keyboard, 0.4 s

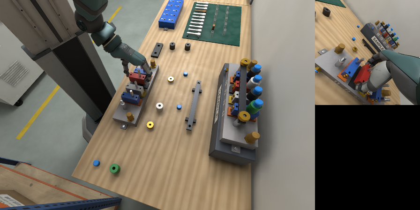R -98 443 392, -2 100 -9, 96 -1 -29, 62, tips 15 6 124, 21 83 125, 4 83 125. Base. Camera 524, -4 86 50, 100 5 0

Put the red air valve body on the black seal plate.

> d1 f9 s1 x15
